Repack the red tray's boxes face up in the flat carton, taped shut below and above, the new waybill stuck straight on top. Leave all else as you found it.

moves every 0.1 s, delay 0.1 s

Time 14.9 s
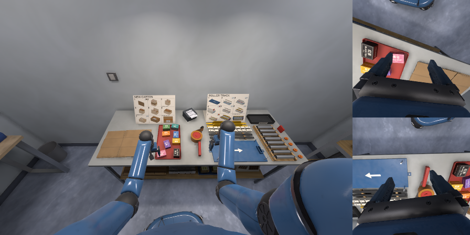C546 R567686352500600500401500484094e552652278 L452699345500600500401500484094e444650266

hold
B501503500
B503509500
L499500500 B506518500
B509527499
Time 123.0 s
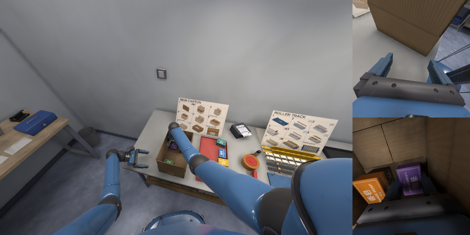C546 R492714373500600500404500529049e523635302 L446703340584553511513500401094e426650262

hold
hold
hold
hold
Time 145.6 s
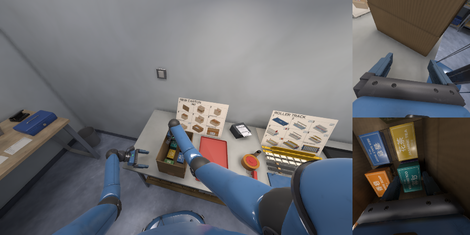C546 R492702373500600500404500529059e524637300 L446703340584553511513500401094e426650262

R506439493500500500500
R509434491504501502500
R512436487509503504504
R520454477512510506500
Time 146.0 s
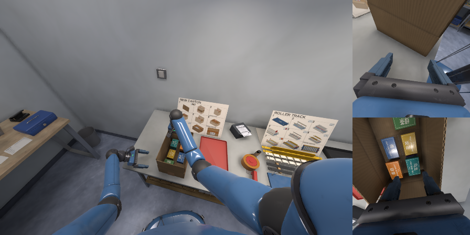C546 R495676370498600506405496530059e526640297 L446703340584553511513500401094e426650262

R529475467513519508500
R535489459511525509500
R540497452506530509500
R544506447502534509500
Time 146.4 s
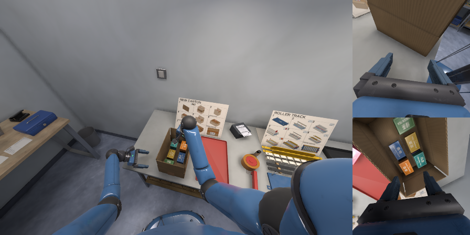C546 R508666355491596525419478554063e534651280 L445703340584553511513500401094e426650262

R545512446498535507500
R544519447494535506500
R542529451490533504500
R538538458486530501500
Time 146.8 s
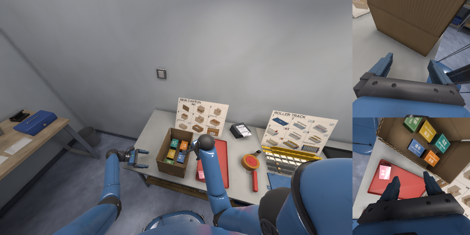C546 R527672332494597525459474588063e545657254 L445703340584553511513500401094e426650262

R532546467483526499500
R526547475483521499500
R518540484488514499500
R510529491494509499500
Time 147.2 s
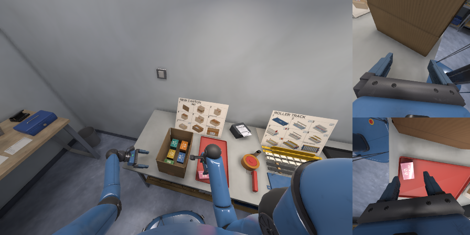C546 R539691319499600504493496600063e547657241 L445703340584553511513500401094e426650262

R504514496498504499500
hold
hold
R500499500500500500500
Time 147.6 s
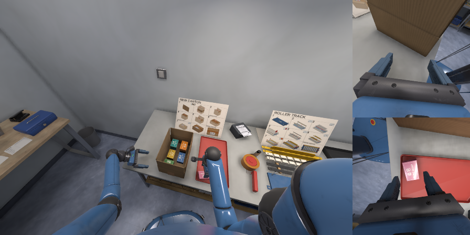C546 R541697317500600500498500600063e547656240 L446703340584553511513500401094e426650262

R502504500
R505516500
R506527500
R504533500500499500500
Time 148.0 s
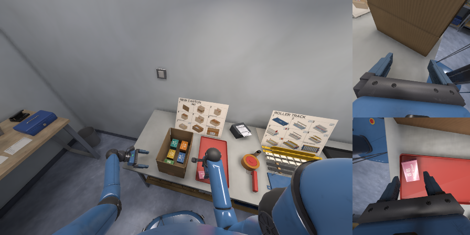C546 R543701317500600500499500600063e547656239 L446703340584553511513500401094e426650262

R502532499
R501526499
R501517500500500500460
R500508500500500500460
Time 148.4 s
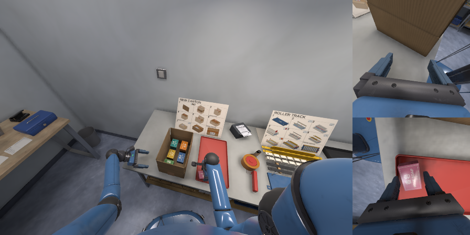C546 R543714317500600500498500600063e546656237 L445703340584553511513500401094e426650262

R500501500500500500460
hold
hold
R500500500501500500460
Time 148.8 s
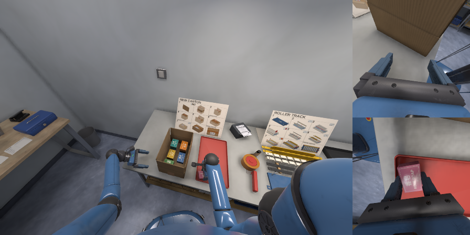C546 R544715317500600499498501600050e546656237 L446703340584553511513500401094e426650262

R500500500501500500490
R500500500500500500490
R500493500500500500490
R500477500
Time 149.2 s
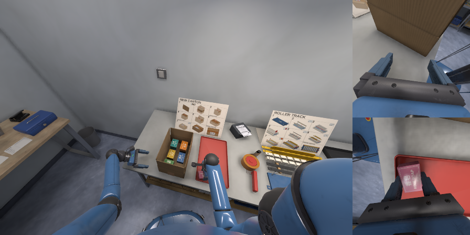C546 R544715317500600500498500600049e546656237 L446703340584553511513500401094e426650262

R498459501500499500500
R495444503501497500500
R492436505505494500500
R489433508513491501500
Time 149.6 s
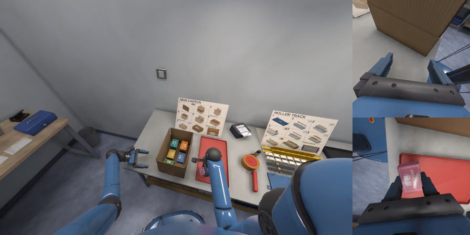C546 R542695318500600502495498600049e546656239 L445703340584553511513500401094e426650262

R484434511520487501500
R476439516521482501500
R466448523519476500500
R456463531514470497500
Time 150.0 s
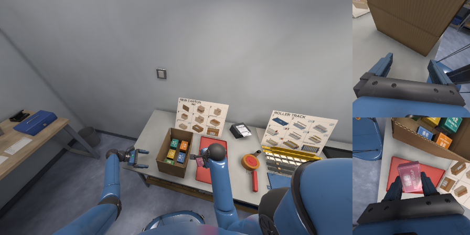C546 R533668324495595529472471591049e547657241 L445703340584553511513500401094e426650263

R448478536509466495500
R444490539505464493500
R443497539502464491500
R443501538500464490500
